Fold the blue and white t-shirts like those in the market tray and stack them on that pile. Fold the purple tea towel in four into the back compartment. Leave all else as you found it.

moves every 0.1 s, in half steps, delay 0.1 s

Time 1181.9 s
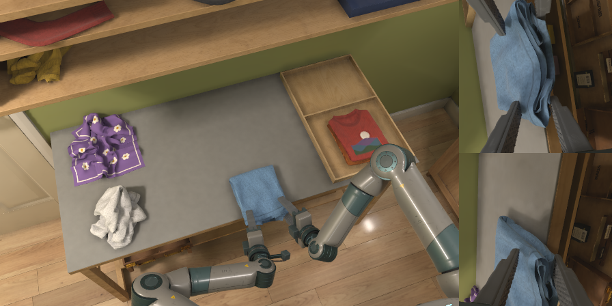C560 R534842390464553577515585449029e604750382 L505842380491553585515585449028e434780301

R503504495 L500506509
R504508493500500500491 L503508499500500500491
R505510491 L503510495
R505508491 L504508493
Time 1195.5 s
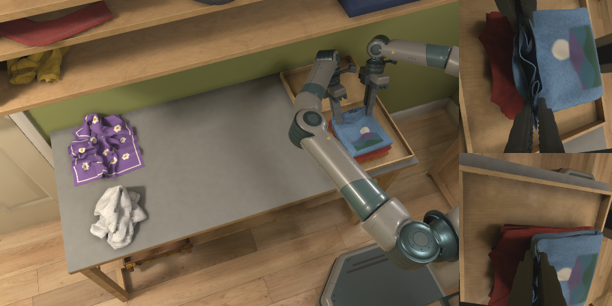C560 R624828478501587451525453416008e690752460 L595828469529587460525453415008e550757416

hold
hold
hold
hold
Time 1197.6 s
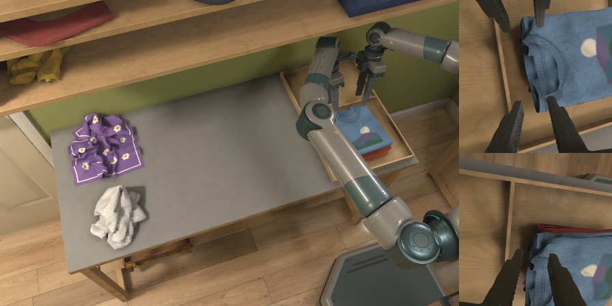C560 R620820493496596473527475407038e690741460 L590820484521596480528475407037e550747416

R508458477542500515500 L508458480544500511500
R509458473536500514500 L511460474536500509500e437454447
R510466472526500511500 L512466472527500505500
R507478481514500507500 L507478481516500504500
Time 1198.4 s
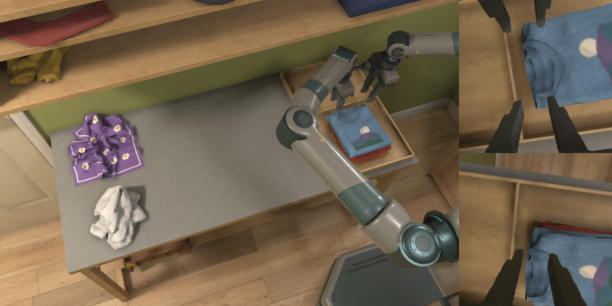C560 R621813489488599497528500404038e707725460 L592813480514599505528501404037e536738404

hold
hold
R502496483500494500504 L494496481498494499505
R502494465501486498512 L485492460497486501513
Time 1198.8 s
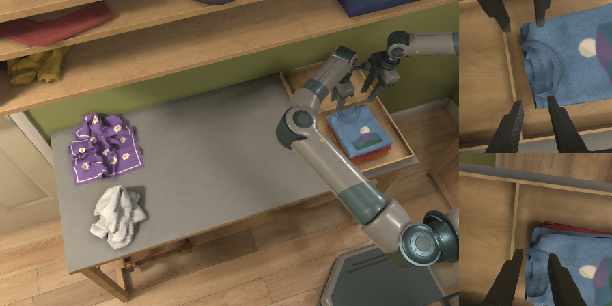C560 R621813488488599497528500404042e707725460 L592813479514599505529500404042e536738404

R503488438504474497500 L471488431495476502500
R502482418505466496507 L461482405494466503507
R501478403505460496500 L453480390494460503500e437476427
R497478402505456496506 L451478387492458503506e439476423
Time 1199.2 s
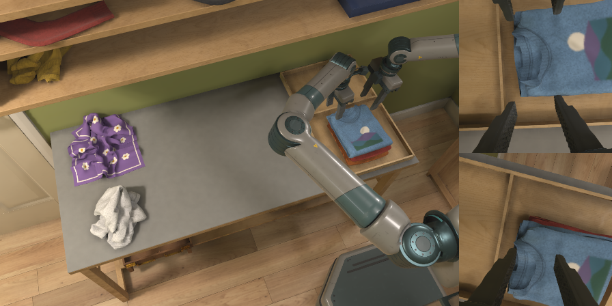C560 R621811477491600497544502410057e708721459 L586811467512599505544499410057e527735395

R493480404505456498500 L451480391492456503500e442476420
R490482407505454498505 L451480395490456502505
R486480409504454502500 L451480400491454500500
R483480410504452502504e482482491 L452480401491454500504
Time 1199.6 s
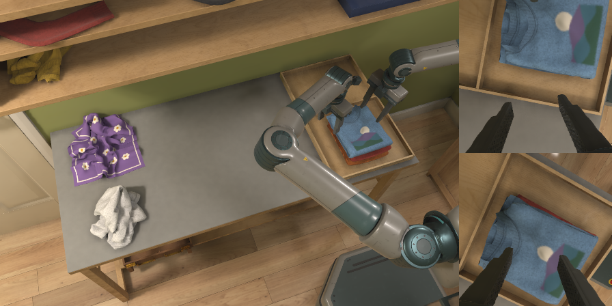C560 R619808462492600499565504424068e707717457 L577808450510599503565496424068e517731381

R481480411503452504500 L453480404494452499500
R478480412504452505504 L455480404494452499504
R475480413503454506500 L454480406494452499500
R473480414503454506505 L453480408494454499505
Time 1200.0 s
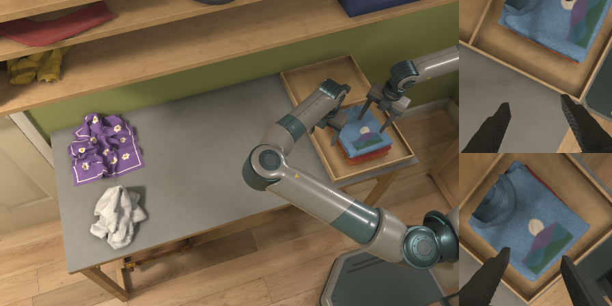C560 R615805448490600499583507444076e704714455 L569805435510599504583493444076e509731366

R470480415503454506500 L454478411494454499500e467500408
R467480415504452505504 L455478413494454499504e469502407
R465480416504452505500 L455478413494452499500e474504407
R461480419504452505505 L456480416494452499505
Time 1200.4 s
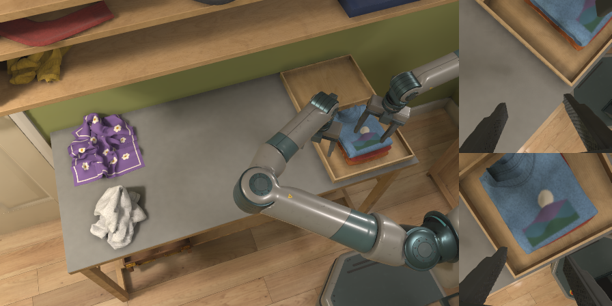C560 R610802435488599499594511468085e698712454 L561801421510599504594492468085e503731350

R458480420503452506500 L455480418494452499500
R454478420503452506504e446498483 L456480421494454499504
R452478423503454506500e442498481 L456480423494454499500
R447478423503454506504e439500479 L457480426494454499504
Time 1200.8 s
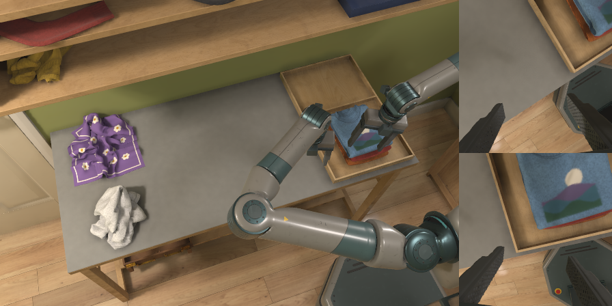C560 R602799422485599497599514495094e690712451 L553799408510599504599490494094e500734335

R446480427504454505500e437504478 L458478429494452499500
R444480430504454505500e435508478 L459480436494454499500
R452484441503460504500e443508479 L465482446494460499500
R460486455503470504500 L474486459496470500500
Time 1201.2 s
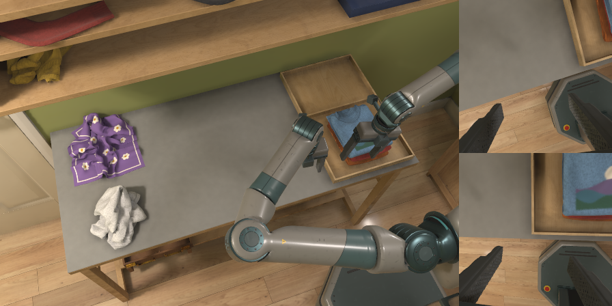C560 R593796411484599496597516520098e680712447 L546796397510599503597489520098e498739322

R478492473501482503500 L486490475
R491494486501490503503 L495494488498492499503
hold
hold
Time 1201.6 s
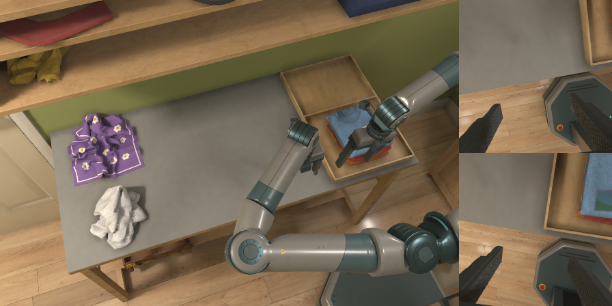C560 R590795408484599495594517528101e677712446 L544795395510599503595489528101e498740318

hold
hold
hold
B500501500
B500505500
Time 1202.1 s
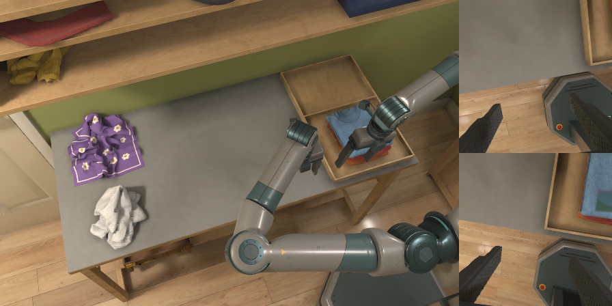C560 R589795408483598495594517528101e677712446 L543795394511599503595489528101e498740318

B501510500
B501517500
L499500497 B501522500
B501528500
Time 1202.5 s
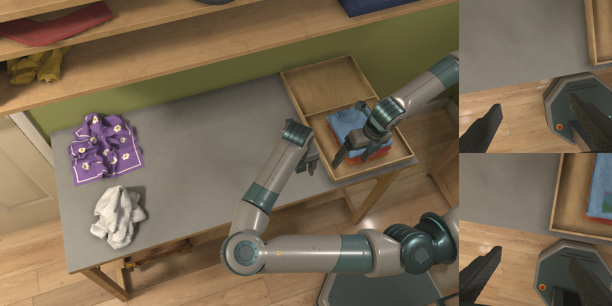C560 R584795406483598495594517528101e670712444 L538795393510599503595489528101e492740316

B502533500
B502538500
B502542500
B503547501
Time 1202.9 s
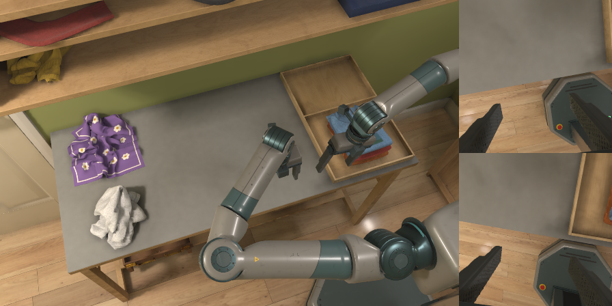C560 R569795403483598495594517528101e656712441 L523795390511599503595489528101e478740313

B503552501
B503555501
B503558500
B504562500
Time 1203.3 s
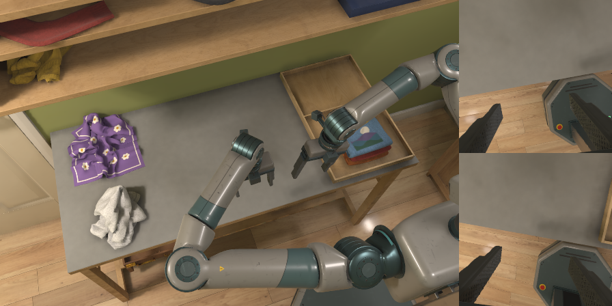C560 R547795397483598495594517529101e634712436 L501795384511599503595489528101e456740307

B504565500
B503566501
B503568501
B504570501
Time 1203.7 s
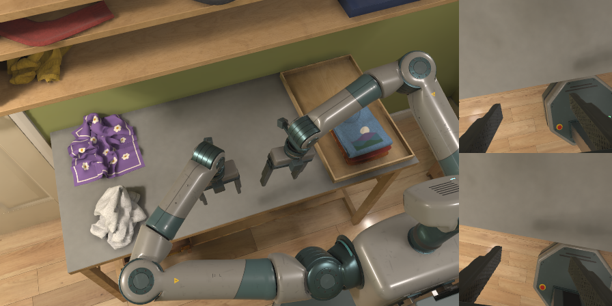C560 R520795391483598495594517529101e607712430 L474795378511599503595489528101e429740301

B504571501
B504570501
B504570500
B504570500
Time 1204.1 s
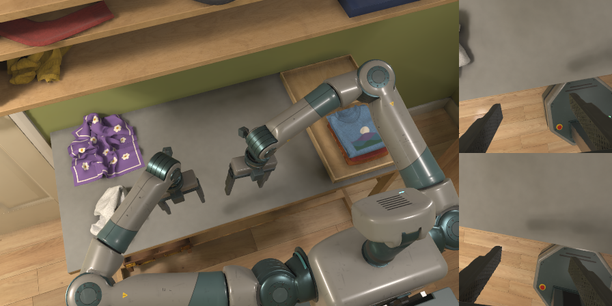C560 R492795384483598495594517529101e579712423 L446795371511599503595489528101e401740294

B503569501
B503567501
B504565501
B504563500
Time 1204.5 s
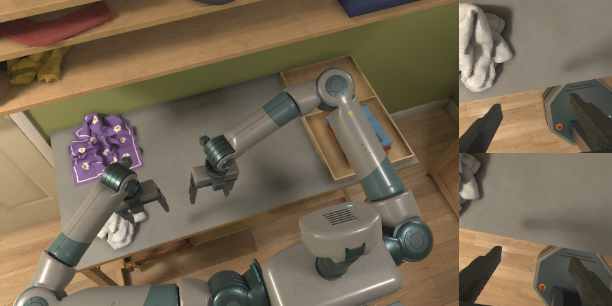C560 R468795378483598495594517529101e558712418 L422795364511599503595489529101e380740289

B503560500
B503556500
R504498497 B503552501
B503548501
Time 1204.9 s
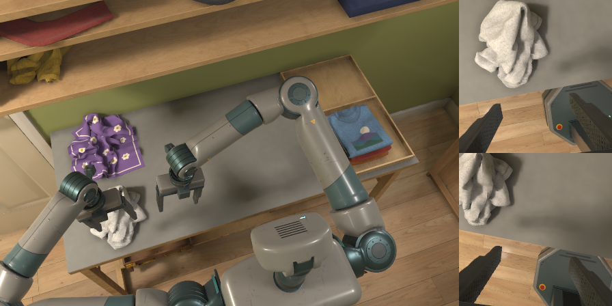C560 R441795371483599495594517529101e528712411 L395795358511599503595489529101e351740281

B502544500
B502540500
B502535500
B502529501
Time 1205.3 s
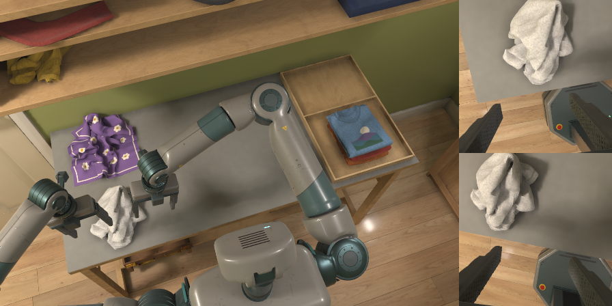C560 R425795367483599495594517529101e512712407 L379795354511599503595489529101e335740277

B501524500
B501518500
B501513500
B500507501
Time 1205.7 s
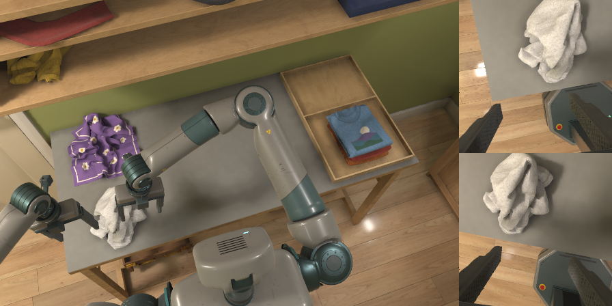C560 R417795365483599495594517529101e504712405 L371795352511599503595489529101e327740275

hold
hold
hold
hold
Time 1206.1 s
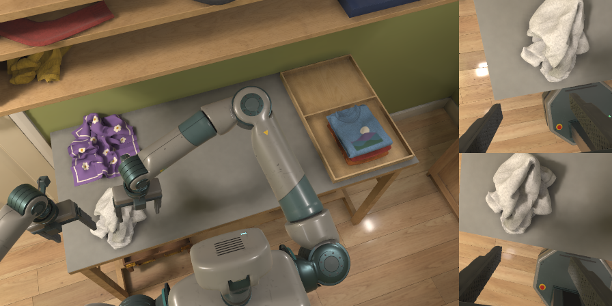C560 R417795365483598495594517529101e503712404 L371795351510599503595489529101e326740275

hold
hold
hold
hold
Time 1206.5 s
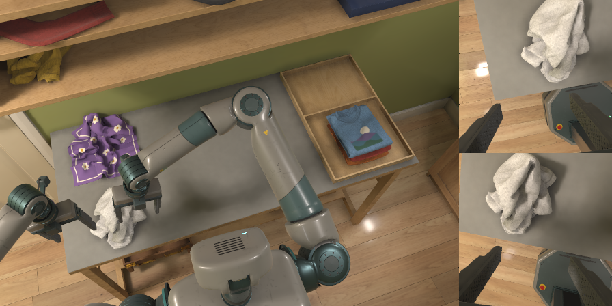C560 R416795365483598495594517529101e503712404 L371795351511599503595489529101e326740275

L497498514498504499496
L491502531497510496489
L479506557495518493500
L473512578493524492492
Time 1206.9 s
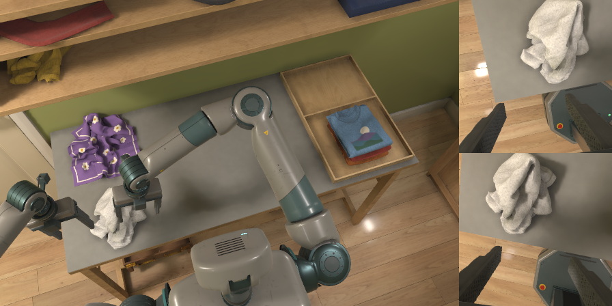C560 R416795365483598495594517529101e503712404 L370795354512599501596488526090e326739276

L469514590492530489500
L472518593492532489493
L474522590492532489500e513480601
L475524584494530490494
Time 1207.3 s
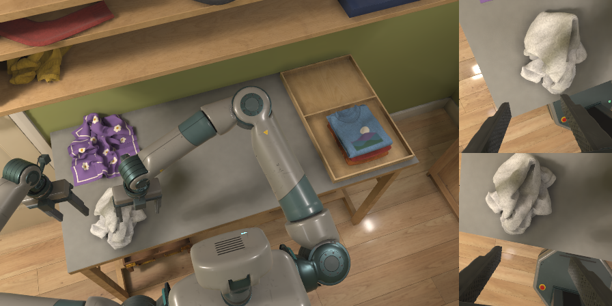C560 R416795365483598495594517529101e503712404 L364798370519598493598482509075e327736294

L479526575495530488500
L483528568496530487496
L487532563497530480500
L491536561499528477496
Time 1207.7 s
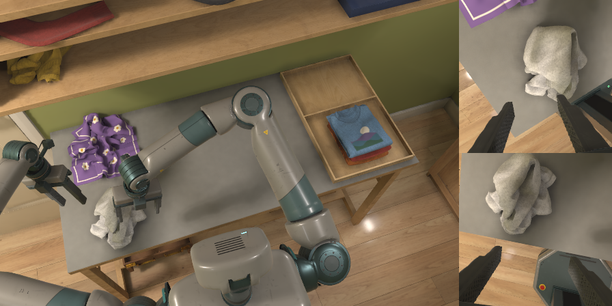C560 R416795365483598495594517529101e503712404 L361803382525596485596474493065e330735308

L496540559499528472500
L502544557499528472495
L509550556500528470500
L514554555501528471496e533540589
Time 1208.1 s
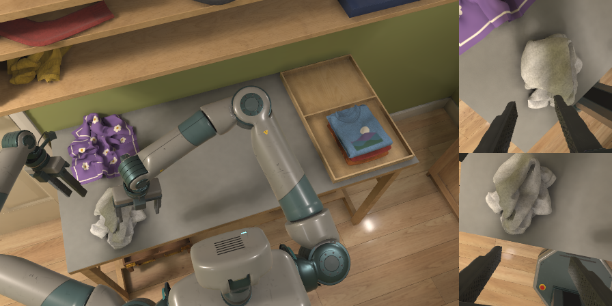C560 R416795365483598495594517529101e503712404 L360810392537590479589459479056e334741321

L521558551501526471500e536548591
L524560549500526473496
L531564545499526472500
L532566542500526473500
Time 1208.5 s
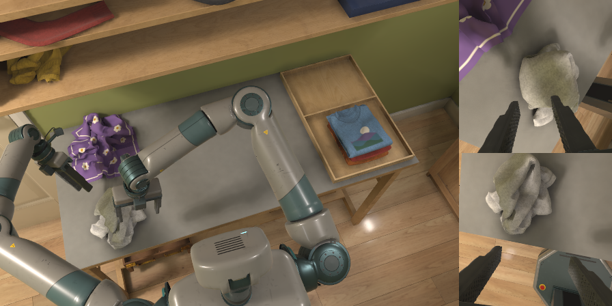C560 R416795365483598495594517529101e503712404 L364820400548583472576445467048e340749335

L531558532500522478500
L525546522500518482500
L518526509
hold
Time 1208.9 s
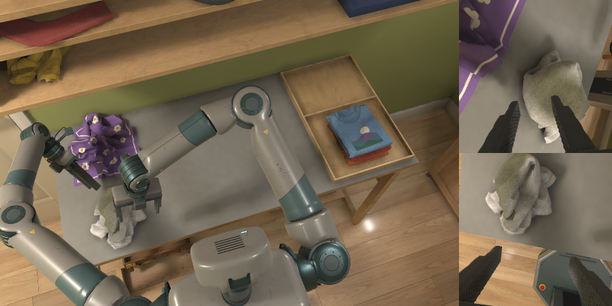C560 R416795365483598495594517529101e503712404 L367828405553577466566437460048e346757344

hold
hold
L503498499500500500500
hold
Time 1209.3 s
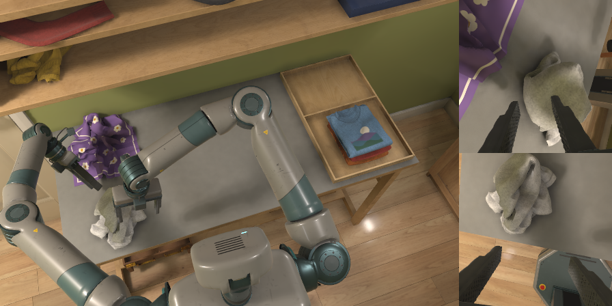C560 R416795365483598495594517529101e503712404 L368829405554577465565436459048e347758346

hold
hold
B500504500
B500515500
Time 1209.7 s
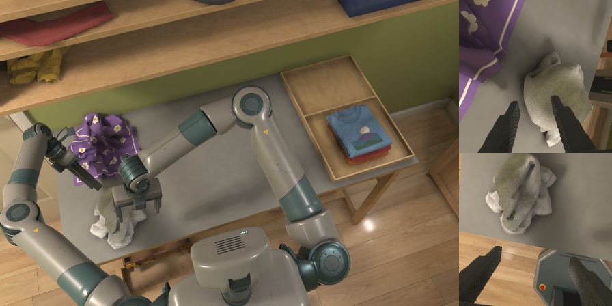C560 R416795365483598495594517529101e502712404 L368829405554577465565436459048e347759346

B500530500
B500543500
B500550500
B500550499
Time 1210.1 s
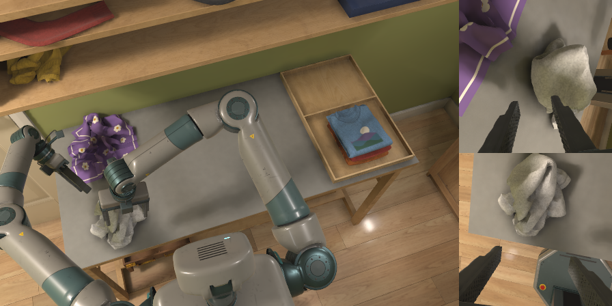C560 R401795360483598495594517529101e488712400 L353829400554577465565436459048e332759342

B500542499
B500529500
hold
hold
